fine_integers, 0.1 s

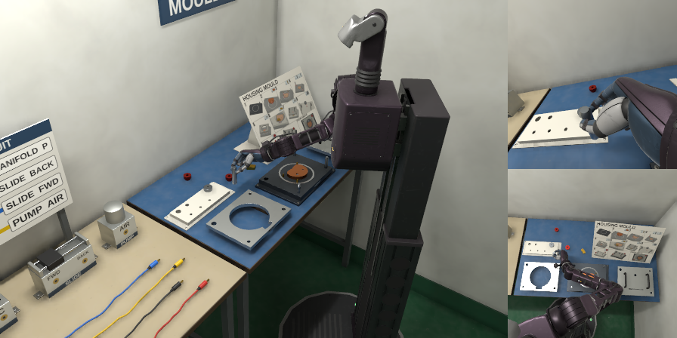R 444 -185 119, 60 55 -58, 68 -73 1, 6, tips 13 26 104, 13 52 106, 6 38 53, -9 36 47, -18 35 43. Base. Camera 238 1174 1070, 8 -82 -57, -100 -10 0
44383,-18540,11859,-23526,-9268,-12249,608,1315,2625,10447,1279,5214,10555,583,3774,5264,-882,3570,4694,-1826,3492,4274,0,0,0

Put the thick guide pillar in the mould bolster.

39966,-21725,11641,-23710,-8979,-12352,0,1378,3419,10224,1376,4339,10307,581,3780,5263,-904,3591,4660,-1793,3491,4276,8,-10,3
